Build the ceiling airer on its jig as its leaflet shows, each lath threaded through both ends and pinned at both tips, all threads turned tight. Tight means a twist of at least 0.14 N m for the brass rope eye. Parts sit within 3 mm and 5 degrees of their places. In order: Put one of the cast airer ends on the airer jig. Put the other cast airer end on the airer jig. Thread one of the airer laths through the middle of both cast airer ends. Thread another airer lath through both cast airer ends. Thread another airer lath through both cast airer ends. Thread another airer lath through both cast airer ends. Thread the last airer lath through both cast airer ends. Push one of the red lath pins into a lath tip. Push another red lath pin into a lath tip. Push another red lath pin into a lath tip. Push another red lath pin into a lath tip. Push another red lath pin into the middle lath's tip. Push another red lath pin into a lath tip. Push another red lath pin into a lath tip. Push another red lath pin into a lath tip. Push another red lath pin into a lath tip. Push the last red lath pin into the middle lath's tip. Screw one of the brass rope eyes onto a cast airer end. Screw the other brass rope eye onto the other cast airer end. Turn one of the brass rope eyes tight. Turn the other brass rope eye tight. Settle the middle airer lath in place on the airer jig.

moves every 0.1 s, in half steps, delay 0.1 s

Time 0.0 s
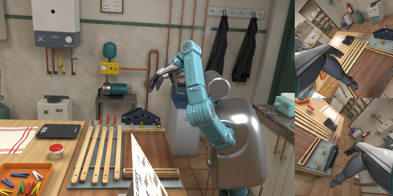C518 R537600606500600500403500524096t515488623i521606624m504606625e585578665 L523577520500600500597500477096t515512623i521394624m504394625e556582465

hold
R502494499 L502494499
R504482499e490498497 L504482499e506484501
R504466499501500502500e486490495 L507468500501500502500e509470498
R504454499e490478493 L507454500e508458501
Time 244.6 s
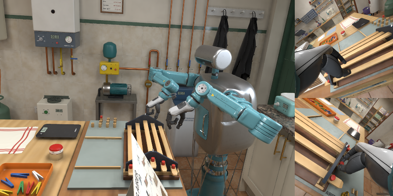C518 R516639579502598482400500492003t515535624i515562625m507544566e520590660 L538617511496598517597500523012t515472625i515434626m507456574e618593464

Rt500503499
Rt501506498i501494498
Rt501509498i502491498m500501498
Rt501510497i502490497
Rt501512497i502489497m500500497
Rt501510497i501491497m500501498
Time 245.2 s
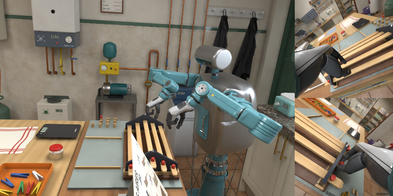C518 R516639579502598482400500492002t516536624i516561625m506544566e520590660 L538617511496598517597500523012t515472625i515434626m507456574e618593464

Rt500506498i500494498
Rt500502499i500498499m500500501
Rt500499500i500501500
Rt500499500
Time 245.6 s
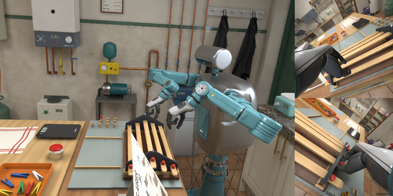C518 R516639579502598482400500492003t515535624i516561625m506545565e520590660 L538617511496598517597500523012t515472625i515434626m507456574e618593464

Rt500498500i500502500
Rt500497500i500502500
Rt500497500i500503500
Rt500495500m500500502
R500496500i500501500m500499505
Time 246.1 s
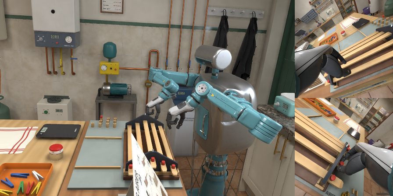C518 R516639579502598483400500492008t515532624i516565625m506544565e520590660 L538617511496598517597500523012t515472625i515434626m507456574e618593464

R500480500i499500500
R498460501m500500505
R486442505t500499500m500500504e506460511
R468434511m500500502e507460520
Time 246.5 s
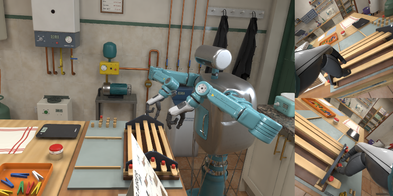C518 R516633579502598482400500492011t515529624i515566625m506543571e520588661 L538617511496598517597500523012t515472625i515434626m507456574e618593464

R443452524m500500502
R420478533
R405500540
R400508541
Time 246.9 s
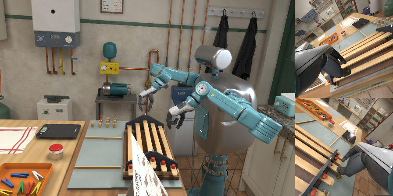C518 R502625585502598483400500492011t515528624i515565625m506543573e521583667 L538617511496598517597500523012t515472625i515434626m507456574e618593464

R400510541e505512536
R400512541
R400512541
R402512542
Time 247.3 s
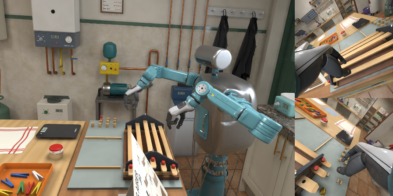C518 R481627593502598483400501492011t515528624i515565625m506543573e522587675 L538617511496598517597500523012t515472625i515434626m507456574e618593464

R400510541
R402510540
R402510540e496508485
R402512540e493506475
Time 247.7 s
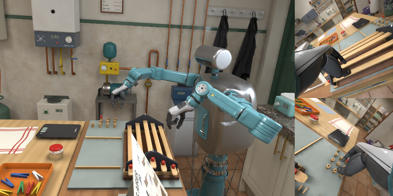C518 R460630602502598483400501492012t515528624i515565625m506543573e522590675 L538617511496598517597500523012t515472625i515434626m507456574e618593464

R403512538
R408516535
R429524526
R457536516
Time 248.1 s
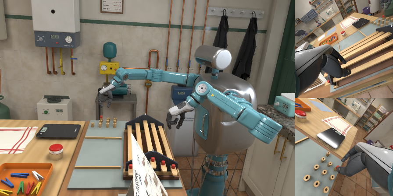C518 R440633610502598482400501492012t515528624i515565625m506543574e520592668 L538617511496599517597500523012t515472625i515434626m507456574e618593464

R479532506
R493522500501502502500
R499510498
hold
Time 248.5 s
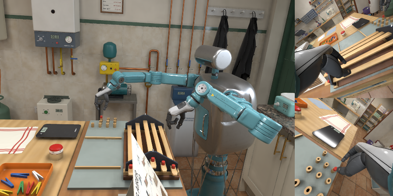C518 R436638611502599483400500492012t515528624i515565625m506543574e520596663 L538617511496598517597500523012t515472625i515434626m507456574e618593464

hold
hold
hold
R500520500
R502540499
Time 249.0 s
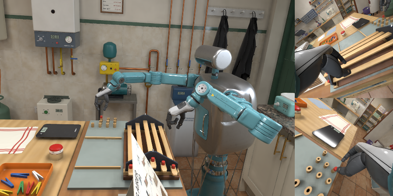C518 R436639611501599483400500492012t515528624i515565625m506543574e520596663 L538617511496598517597500523012t515472625i515434626m507456574e618593464

R503552500
R500548500
R500538500
R500524500
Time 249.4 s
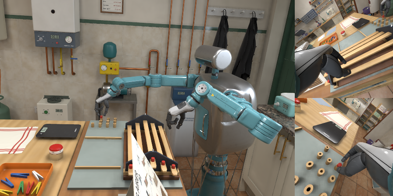C518 R436649612501599483400500492012t515528624i515565625m506543574e520601664 L538617511496598517597500523012t515472625i515434626m507456574e618593464

R500512500
R500504500
hold
Rt500502500i500499500
Rt500505500i500497500
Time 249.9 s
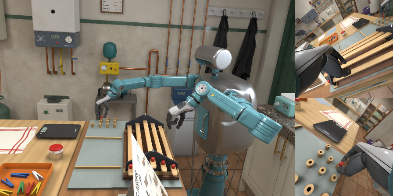C518 R436651611501599483400500492011t515528624i515565625m506543574e520602664 L538617511496598517597500523012t515472625i515434626m507456574e618593464

hold
Ri500496500
Rt500503499
Rt501513496i502488496m500500498
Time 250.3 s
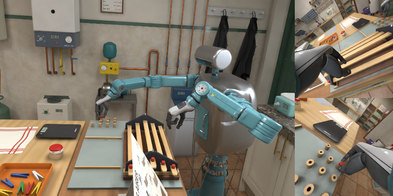C518 R436651611501599483400500492005t515533624i515562625m506543574e520602664 L538617511496598517597500523012t515472625i515434626m507456574e618593464

Rt500501500i500499500m500500501
Rt500507498i501492498m500500499
Rt501514495i502486495m500500497
Rt502517494i503483494
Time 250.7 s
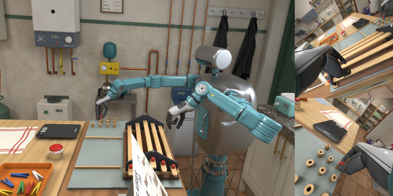C518 R436651611501599483400500492002t515535624i516560625m506543573e520602664 L538617511496598517597500523012t515472625i515434626m507456574e618593464

R500496500t502515495i503485495m500500497
R500478500t501513496i502487496m500500497
R502458499t501512496i501488496m500500497e501472504
R517440492t501509497i501491496m500500497
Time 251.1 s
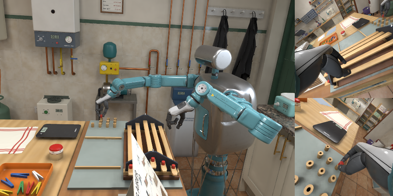C518 R436648611501599483400500492001t515535624i516559625m507543569e520602664 L538617511496598517597500523012t515472625i515434626m507456574e618593464

R535436483t501506498i501493498m500500497
R563448470t501504499i501496499m500500497
R584462459t501506499i501494499
R596470454i501494498m500501498
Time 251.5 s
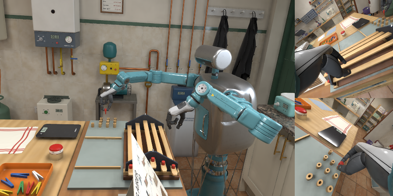C518 R446636607501599483400500493002t515535624i516560625m507543565e521595669 L538617511496598517597500523012t515472625i515434626m507456574e618593464

R599472452e506476521
R601472451499498498500t501504499i501496499e504474512
R601474451t500503499i500497499m500500501e502474499
R601474451t500502499i500498499m500500503
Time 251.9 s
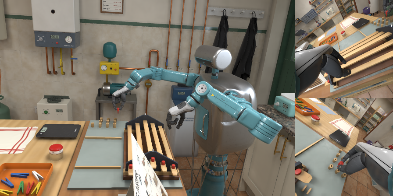C518 R467630597500598482400499492003t516535624i516560625m507544564e522590674 L538617511496598517597500523012t515472625i515434626m507456574e618593464

R600472449i500498500m500499504
R600472449t500502500i500499500m500499504
R600472449t501505499i501495499
R595476453m500501500
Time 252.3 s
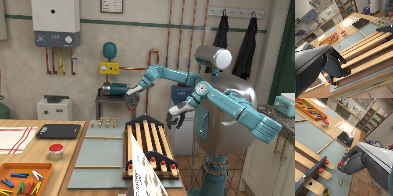C518 R488625587501598482400499492003t515534624i516561626m507543568e522586671 L538617511496598517597500523012t515472625i515434626m507456574e618593464

R586482457t500504499e500474457
R563504470t500502499i500497499
R538528481m500500501
R516534491t500501500i500498500m500499502
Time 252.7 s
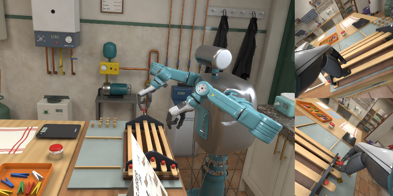C518 R504623579501598482400499492003t516534624i516560625m507544567e521582663 L538617511496598517597500523012t515472625i515434626m507456574e618593464

R505524496i500499500m500499503
R502512499t500503500i500498500
R500504500
Rt500502499
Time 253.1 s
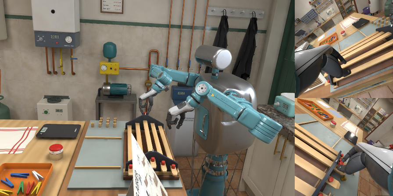C518 R505628578501598482400500492003t515534625i515561626m507543570e521584662 L538617511496598517597500523012t515472625i515434626m507456574e618593464

Rm499500501
hold
Rt500501500m500500501
Ri500498499m500500501
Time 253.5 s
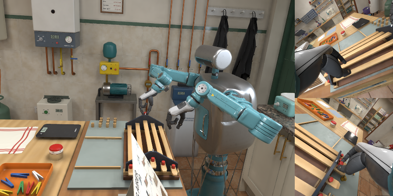C518 R505628578501598482400500492003t515534624i515561626m506543571e521584662 L538617511496598517597500523012t515472625i515434626m507456574e618593464

hold
Rm500500501
R501506502i500499500
R501516502
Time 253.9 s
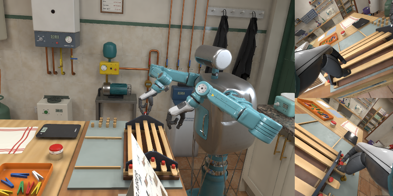C518 R505628578501598482400500492004t515533625i516560625m506543572e521584662 L538617511496598517597500523012t515472625i515434626m507456574e618593464

R500524500
R500528500
R500524500
R500520500
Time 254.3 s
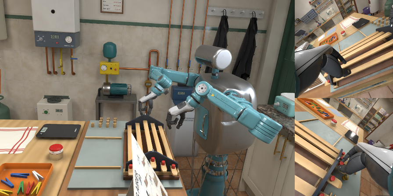C518 R505633578501598482400500492004t515534625i515561626m506543572e520587662 L538617511496598517597500523012t515472625i515434626m507456574e618593464

R500514500
hold
Rm500500501
hold
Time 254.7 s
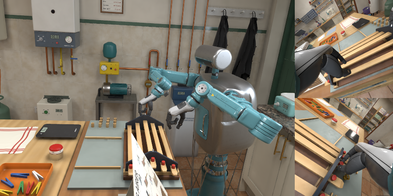C518 R505635578501598482400500492004t515534625i515561626m506543573e520589662 L538617511496598517597500523012t515472625i515434626m507456574e618593464

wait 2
Rt500501500i500499500
Rt500501500i500499500
Rt500499500i500501500
Rt500498500i500502500
Rt500497500i500503500
Rt500497500i499504500
Rt500496500i499504500
Rm500500501
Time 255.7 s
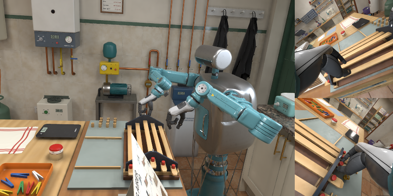C518 R505635578501598482400500492009t515530625i515564626m506543573e520589662 L538617511496598517597500523012t515472625i515434626m507456574e618593464

hold
hold
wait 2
R500490500 L498494504
R501472502 L494484512500502500500
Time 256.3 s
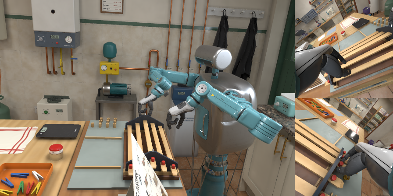C518 R505635578502598482400500492012t515528625i515566626m506543574e520589662 L538617511496598517597500523012t515472625i515434626m507456574e618593464

R500456510e504470509 L485484534497504500500t501504500i500497500
R497450525 L474496562496506501500i500496500
R495454549 L463506586494510499500t500503500
R494468578 L457510598494512499500
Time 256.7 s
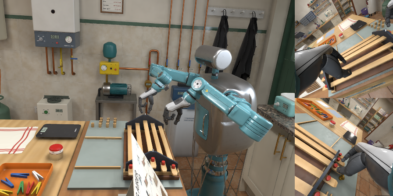C518 R505626582501598482400500492012t515528625i515566626m506543574e521584664 L534615520496599515598501520017t515476625i515431626m507456574e608591464

R493480596 L455510602494510499500
R493486603e529498601 L455512602494510499500e383476551
R493486603 L455512602494512499500e388480560
R494486600 L456510601494512502500i500500499e395484570
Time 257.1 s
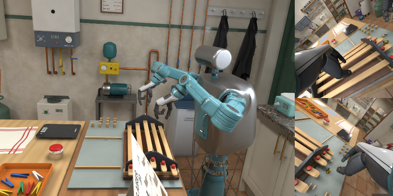C518 R503621602501598482400500492012t515528625i515566626m506543574e525583683 L525617541499599511599500512018t515476625i515430626m507456574e583587472

R492486602502502499500 L458512603494512502500e403488577
R492486602 L455510602496512501500e413488581
R495488592 L455510602494512499500e421490588
R496490574 L456512601494512499500e430490593
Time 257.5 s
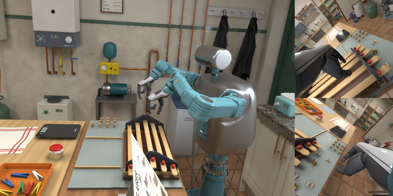C518 R501618623501598482400500493012t515528625i515566626m506543574e536584703 L515619563500600507600500503018t515476625i515430625m507456574e562584488

R496494551 L456516601494512502500
R496496531 L455518600494510502500
R498496517 L460532593496510501500
L466556581497510500500
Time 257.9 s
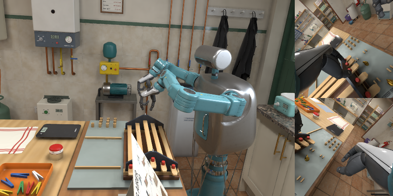C518 R501617633502598483400500492012t515528625i515566626m506543574e544586712 L506623584500600501600500495018t515476625i515430625m507456574e548583508

L472572559498508501500
L483572533
L493558513e494528512
L498538504e498514501
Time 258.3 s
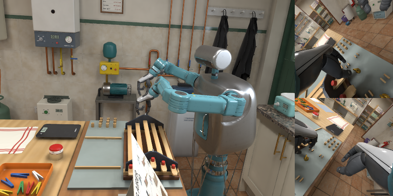C518 R501617633502599483400500493012t515528625i515566626m506543574e544586713 L501637595500600500600500491018t515476625i515430625m507456574e542590520

L500520500
hold
hold
hold
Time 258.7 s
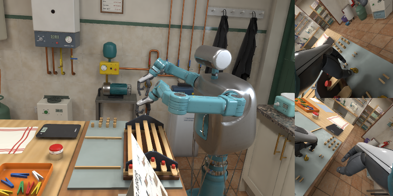C518 R501617633502599483400500493012t515528625i515566626m506543574e544586713 L501641595500600500600500491018t515476625i515430625m507456574e542592521

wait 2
L499518498
L499534498
L499548498
L500550500
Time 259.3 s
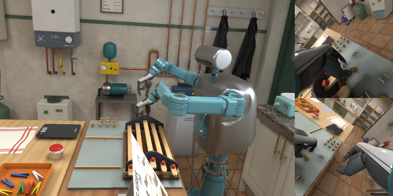C518 R501617633502599483400500493012t515528625i515566626m506543574e544586713 L501644595500600500600500491018t515476625i515430625m507456574e542594520

L500550500
L500544500
L500534500
L500522500
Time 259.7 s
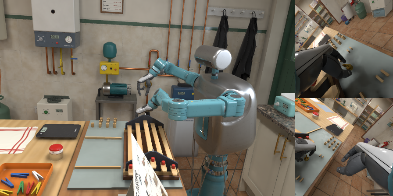C518 R501617633502599483400500493012t515528625i515566626m506543574e544586713 L501654595500600500600500491018t515476625i515430625m507456574e542600520

hold
hold
Lt500496499i500501500
Lt500494499i500504500
Lt500494500
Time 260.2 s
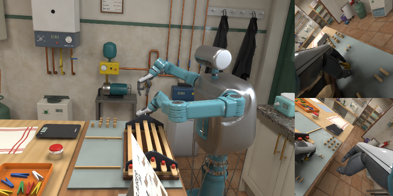C518 R501617633502599483400500493012t515528625i515566626m506543574e544586713 L501657595500600500600500491018t515476625i515430625m507456574e542602520

Li500504500
Lt500497500i500504500
Li500504500
Lt501493498i501506499
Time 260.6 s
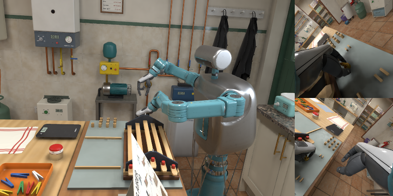C518 R501617633502599483400500493012t515528625i515566626m506543574e544586713 L501657595500600500600500491010t515470625i515434625m507456574e542602520

Lt502480493i503519493m500500497
L500498500t502479492i503520492
L500480500t502480493m500500497
L500456500t502479492i504521492m500500497e500470497
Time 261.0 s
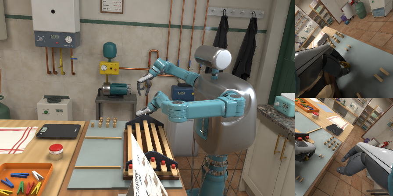C518 R501617633502599483400500493012t515528625i515566626m506543574e544586713 L501657595500600500600500491005t516467623i516437625m507456572e542602520

L500428497t502478492i504522492m500500497e500452497
L502406493i503521492m500500497e502444496
R500502500 L502396483500496500500m500500497e506444488
L505394474500494500500t502480493i502519493m500500497e511442484
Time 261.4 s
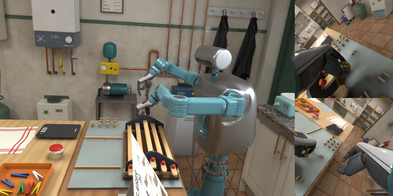C518 R501617633502598483400500493012t515528625i515566626m506543574e544586713 L501643594500600500600500491005t515467624i517437625m507456568e542593519

L507400460499490498500t502483494i503517494m500500497
R503502498t500499500 L510406447499486498500t501484495i502516495m500500497
R511510484503500500500t500496500i500504500 L512420433500482500500t501486495i501514495
R524520469506500501500 L515432421500480500500t501486496m500499498
